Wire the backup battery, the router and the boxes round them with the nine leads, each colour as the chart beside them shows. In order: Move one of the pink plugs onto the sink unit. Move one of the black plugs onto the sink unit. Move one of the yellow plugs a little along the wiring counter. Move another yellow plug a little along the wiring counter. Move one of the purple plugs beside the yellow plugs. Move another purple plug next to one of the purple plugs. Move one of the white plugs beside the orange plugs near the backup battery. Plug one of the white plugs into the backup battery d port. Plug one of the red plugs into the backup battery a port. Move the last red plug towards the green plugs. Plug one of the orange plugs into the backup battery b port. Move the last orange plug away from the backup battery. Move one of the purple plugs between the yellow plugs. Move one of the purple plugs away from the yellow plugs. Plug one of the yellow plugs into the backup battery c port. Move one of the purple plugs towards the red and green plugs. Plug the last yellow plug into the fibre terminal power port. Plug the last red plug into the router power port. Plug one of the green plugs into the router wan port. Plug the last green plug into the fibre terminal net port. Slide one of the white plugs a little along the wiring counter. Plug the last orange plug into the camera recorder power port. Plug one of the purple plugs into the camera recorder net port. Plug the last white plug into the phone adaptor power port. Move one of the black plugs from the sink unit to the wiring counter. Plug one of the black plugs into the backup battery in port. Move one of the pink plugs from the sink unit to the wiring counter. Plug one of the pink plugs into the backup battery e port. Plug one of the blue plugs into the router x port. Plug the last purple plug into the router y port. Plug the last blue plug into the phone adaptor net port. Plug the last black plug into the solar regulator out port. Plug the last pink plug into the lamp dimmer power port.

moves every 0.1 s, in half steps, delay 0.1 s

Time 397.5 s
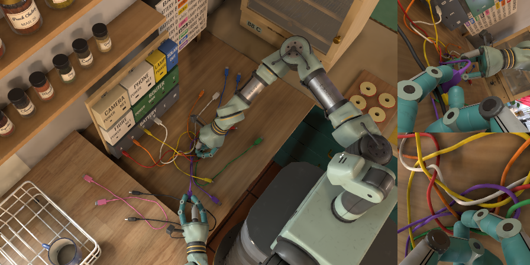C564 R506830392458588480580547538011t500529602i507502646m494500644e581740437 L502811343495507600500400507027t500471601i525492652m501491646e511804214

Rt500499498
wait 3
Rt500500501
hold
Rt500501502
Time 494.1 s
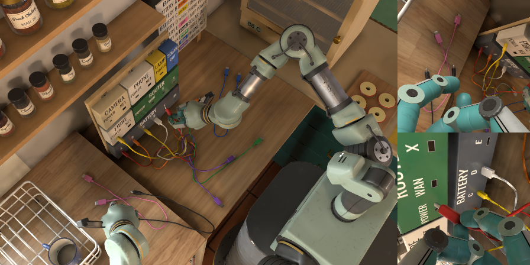C564 R482791407428565524530561426013t500527599i508500644m491501644e574714426 L449760320472576558467435569020t500472600i512493646m489493646e481732219

R439486468480464480500e472494476 Lt500499501
R444488474482474481500e467502476 Lt500499502
R457494486483488483500e469514482
R474504503486502486500e474526491 Lt500501498
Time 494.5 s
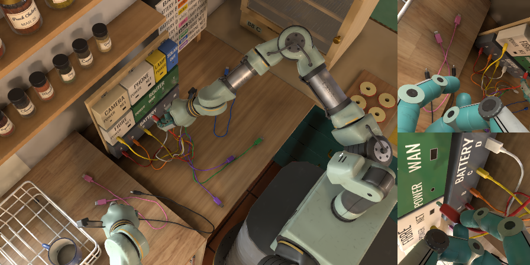C564 R472790402433574505549549428013t500527600i508500644m491501644e569713422 L449760320472576558467435569021t500472602i512493646m489493646e481732219

R488512513489510491500e483528499
R494514515493510495500 Lt500501498
R497510513497508497500
hold
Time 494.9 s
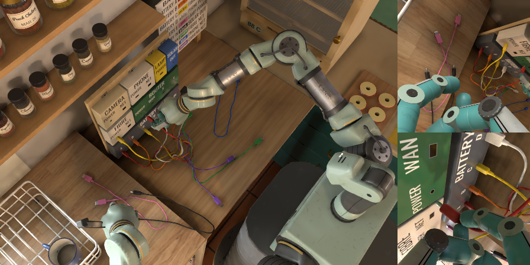C564 R469792404437578503549542423013t500527599i508500644m491501644e567717422 L449760320472576558467435569020t500473600i512493646m489493646e481732219

Lt500500501
hold
Lt500499502
Lt500499502
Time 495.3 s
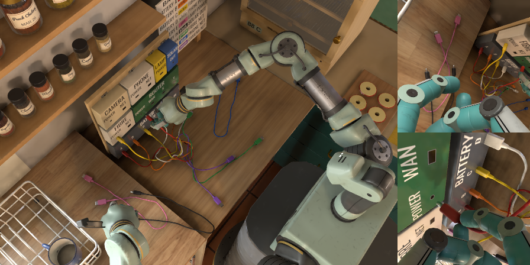C564 R468792404438579504548541423013t500527600i508500644m491501644e567717422 L449760320472576558467435569020t500472601i512493646m489493646e481732219

hold
R503498500 Lt500500498
R500500500500502503500 Lt500501497
R496502501500504503500 Lt500501498
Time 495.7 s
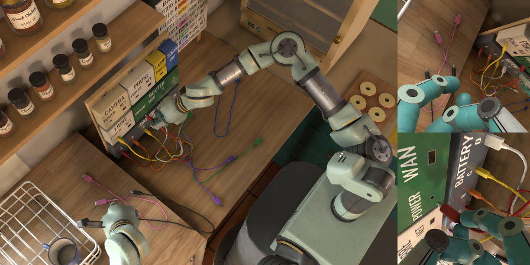C564 R468792404438578504548542423013t500527599i508500644m491501644e567717422 L449760320472576558467435569021t500472600i512493646m489493646e481732219

R491504502503506503500
R490504503503506503500
Lt500500501
R497500500
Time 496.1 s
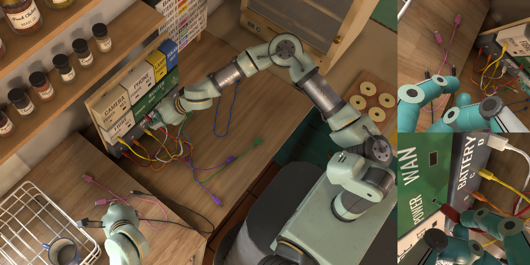C564 R466793405437577506545543422013t500527599i508500644m491501644e565718421 L449760320472576558467435569020t500472600i512493646m489493646e481732219

Lt500499501
Lt500499502
hold
Lt500500499
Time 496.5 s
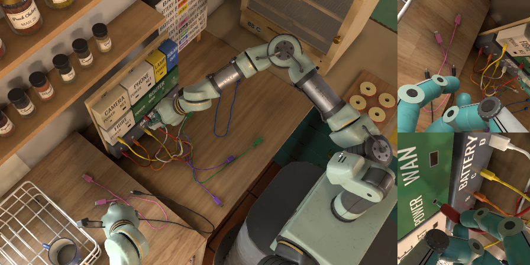C564 R466793405437577507545543422013t500527599i508500644m491501644e565718421 L449760320472576558467435569021t500471602i512493646m489493646e481732219

R503498500501502502500 Lt500501497
R500498500 Lt500501498
R496500498504504502500
R493500498
R493500501 Lt500500501
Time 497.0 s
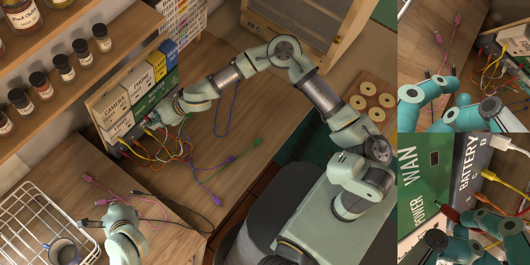C564 R465794405436577508543544422013t500527599i508500644m491501644e564718420 L449760320472576558467435569020t500472600i512493646m489493646e481732219

R495498504
R498498507 Lt500499501
Lt500499502
hold
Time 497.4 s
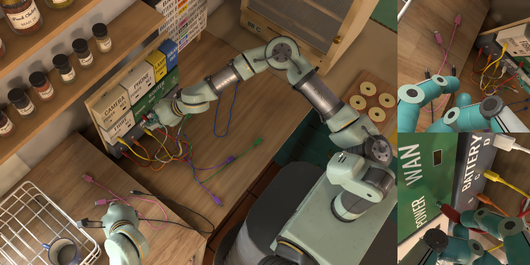C564 R464794405436577509543545422013t500527600i508500644m491502645e563719419 L449760320472576558467435569021t500472601i512493646m489493646e481732219

Lt500501498
hold
Lt500501498
hold
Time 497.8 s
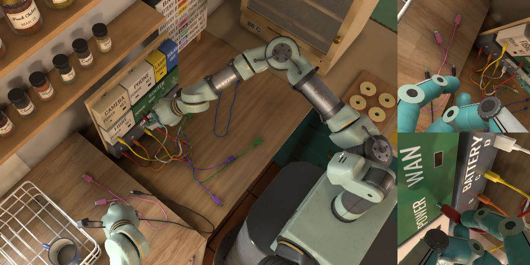C564 R464794405436577509543545422014t500527599i508501644m491502645e563719419 L449760320472576558467435569020t500472600i512493646m489493646e481732220

hold
R501496502 Lt500500501
R500494500
R500492503 Lt500499502
R501492504
R502496509
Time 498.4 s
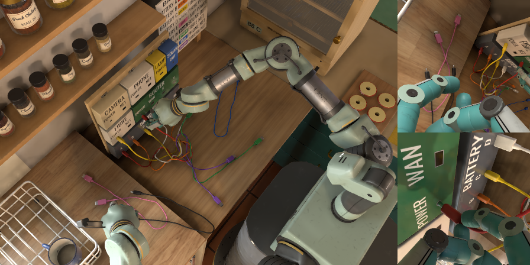C564 R464793405436577509543545422014t500527600i508501644m491503645e563719419 L449760320472576558467435569020t500472601i512493646m489493646e481732220

R502500509 Lt500500498
R500502506
R498502501 Lt500501498
R498498501
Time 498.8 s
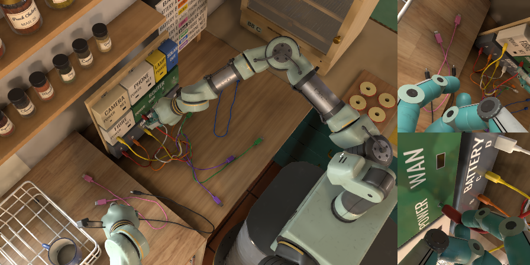C564 R464794406436577509543545422014t500527599i508501644m491503645e563719420 L449759320472576558467435569021t500472600i512493646m489493646e481732220

hold
R500494503 Lt500500501
hold
Lt500499502
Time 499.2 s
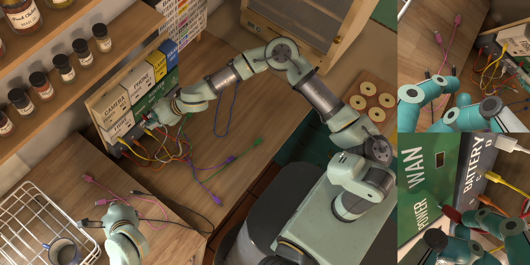C564 R464794406436577509543545422014t500527599i508502644m491503645e563719419 L449760320472576558467435569020t500472600i512493646m489493646e481732220

R501496504 Lt500499502
hold
Lt500501498
R500496506
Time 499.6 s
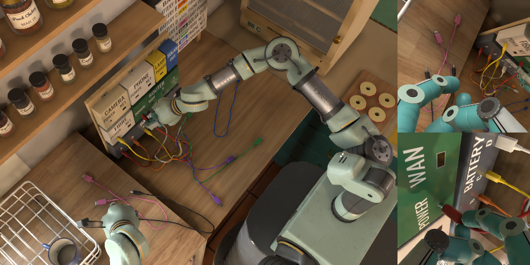C564 R464794406436577509543545422014t500527599i508502644m492503645e563719419 L449760320472576558467435569021t500472601i512493646m489493646e481732220

R498496507
R493496511
R490494513
R486492517 Lt500500501
R484490521
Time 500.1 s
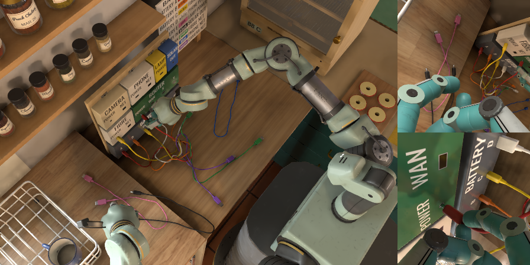C564 R463793406437577509543545422015t500527599i509504645m492505645e563720419 L449759320472576558467435569020t500473600i512493646m489493646e481732220

R481490524t500501502i486494492 Lt500499502
R479490528i489493493m512490492 Lt500499502
R478490529t500500499i489492494m512490492
R479492531 Lt500500498
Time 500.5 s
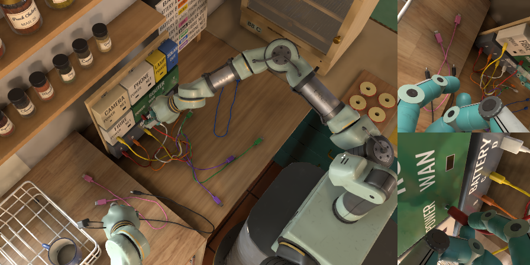C564 R462793407437577508544544422021t500528601i509511646m493511646e562721419 L449759320472576558467435569021t500472602i512493646m489493646e480731220

R480494530m510489493
Lt500501498
R487496522
R495500512
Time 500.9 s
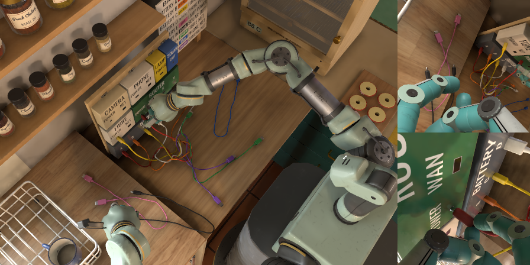C564 R461792408437578508544543422027t500527599i510516646m493516646e561722419 L449759320472576558467435569020t500472600i512493646m489493646e480731220

R504502505e500490497 Lt500500501
R510504497e503486497
R513504494 Lt500499502
R509500495
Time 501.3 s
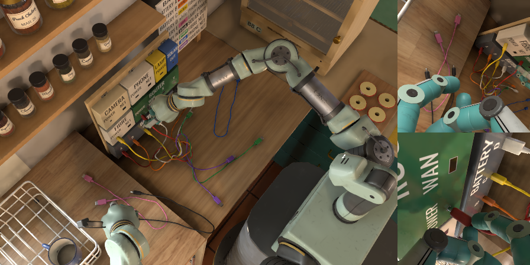C564 R462793407437577508544544422020t500527599i510511646m493511645e562720419 L449760320472576558467435569020t500472601i512493646m489493646e480731220

Rt500501504i488492494m510492494
Rt500500501i488495494 Lt500500498
hold
Rt500500499i489496495m511494494 Lt500501498
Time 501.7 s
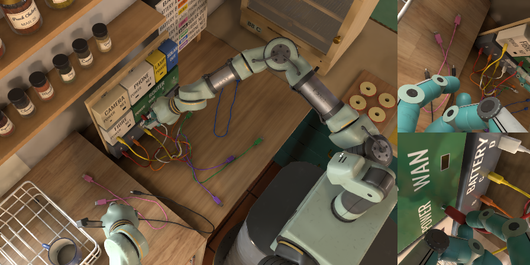C564 R463794407437577509543545422017t500528601i509506645m492507645e562719419 L449760320472576558467435569021t500472601i512493646m489493646e481732220

Ri490496495m511493493
Ri491495495
Lt500500501
hold
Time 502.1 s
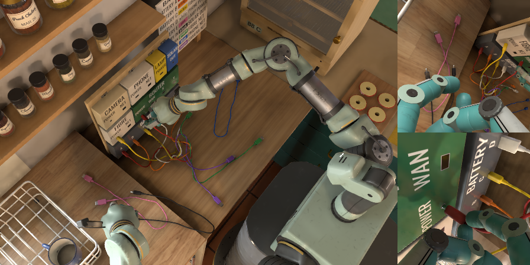C564 R463794406437577509543545422017t500528600i509506645m492506645e562719419 L449760320472576558467435569020t500472600i512493646m489493646e481732220

Lt500499502
Lt500499502
hold
Lt500501498
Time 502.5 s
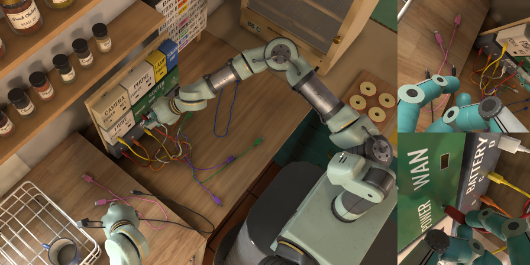C564 R463794406437577509543545422016t500528600i509505645m492506645e562719419 L449760320472576558467435569021t500471602i512493646m489493646e481732220

R501494504
R501492507
R498488510
R495486512
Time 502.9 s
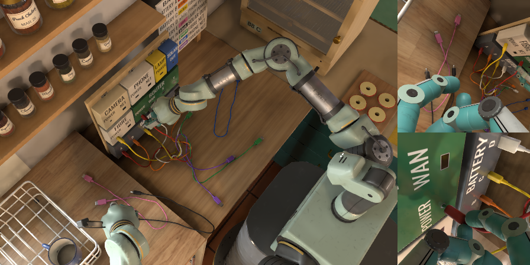C564 R463793406437577509543545422016t500528600i509506645m492506645e563719419 L449760320472576558467435569020t500472600i512493646m489493646e481732220

R492484515 Lt500500501
R487484516
R486482517 Lt500499502
R485482520 Lt500499502
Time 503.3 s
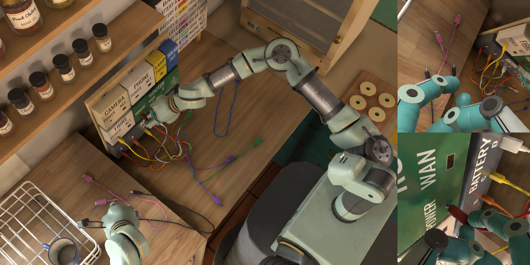C564 R462792407437577508544544422020t500528600i511509646m493509645e562719418 L449759320472576558467435569020t500472600i512493646m489493646e481731220

R487484524t500500499i491492495
R489488527i491491496 Lt500500498
R492494528
R493500529 Lt500501498
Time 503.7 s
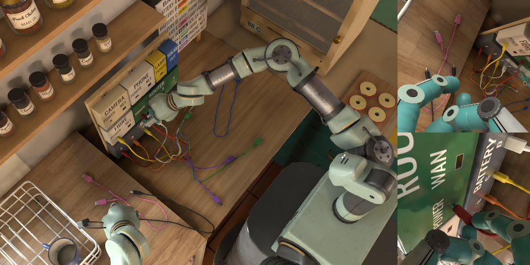C564 R461791408437577508544544422024t500528600i510514647m493512646e562719419 L449759320472576558467435569021t500472601i512493646m489493646e480731220

R492504525
R490506522t500500501i493491496
R485502513 Lt500500501
R483498514
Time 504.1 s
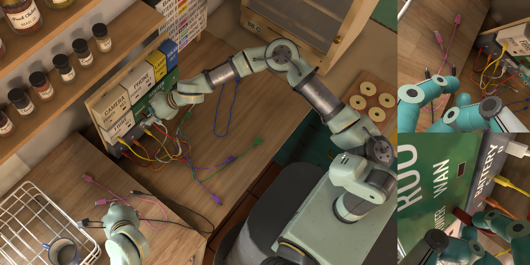C564 R461791409437577508544544422024t500528600i511514647m493512646e562720419 L449759320472576558467435569020t500472600i512493646m489493646e480731220

R482496515 Lt500499502
R483496520
hold
Lt500500498
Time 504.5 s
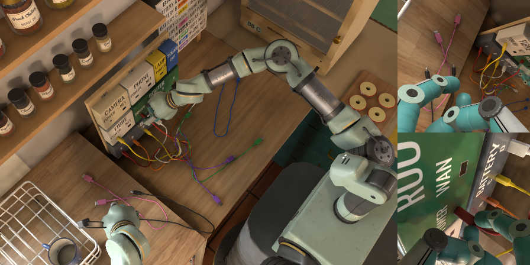C564 R460791410437577508544544422026t500528600i513517647m493511645e561721419 L449759320472576558467435569021t500472602i512493646m489493646e480731220

R494500508
R504500499m511491493 Lt500501498
R518502487i487491494m509493494
R529502481t500500501i488496495m508495496
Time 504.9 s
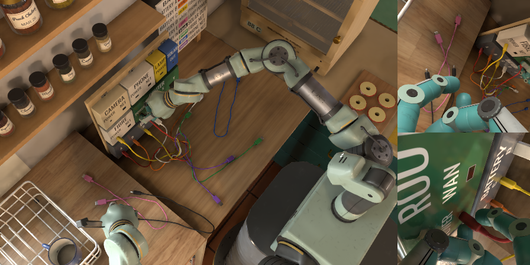C564 R459792410437577509544544422022t500528600i515513648m492504644e562721419 L448760320472576558466436569020t500472600i512493646m489493646e480731220

R529500481i490499496 Lt500500501
Rt500500502i492501497m509498495
Ri492500497m509498495 Lt500499502
Lt500499502
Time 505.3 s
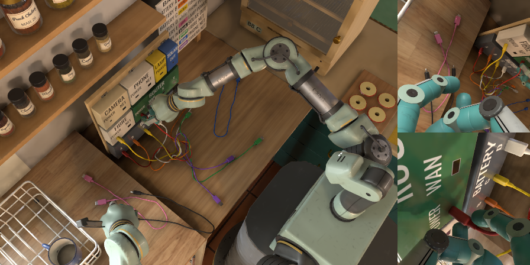C564 R462792408436576509543545422019t500528602i512511647m492500644e563719419 L449759320472576558467435569020t500472600i512493646m489493646e481732219

hold
Lt500501498
hold
Rt500500498i500493499m492505501
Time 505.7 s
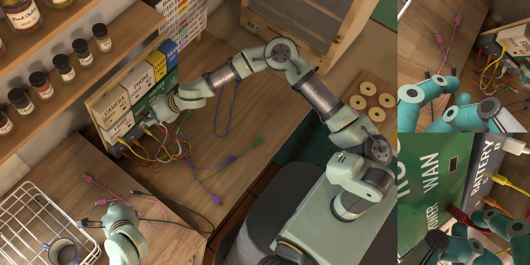C564 R462792408436576509543545422019t500528602i512511647m492499643e563719419 L448760320472576558467435569021t500472601i512493646m489493646e481732219

Rt500500499i500489499m493504500
Ri500486498
Rt500500501i499487497m494504501 Lt500500501
Ri497493497m498501501
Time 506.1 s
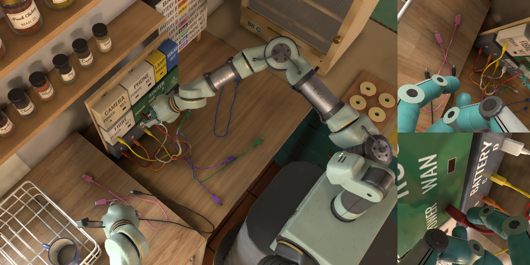C564 R462793408436577509543545422022t500528601i514502647m486503643e563719419 L449759320472576558467435569020t500473600i512493646m489493646e481732219

Ri495499497m500500501 Lt500499502
Rt500500498i492506497 Lt500499502
Ri491509497
Ri493510498m501499500 Lt500500498
